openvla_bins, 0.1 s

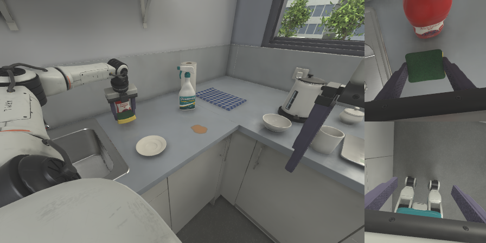R 226 96 197, 0 84 55, 65 42 -64, 128. L -295 -35 764, -18 65 74, 83 -31 47, 78. Camera 459, 0 -84 -55

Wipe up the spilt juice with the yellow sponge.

128 128 128 128 128 128 255 146 130 125 128 137 134 153
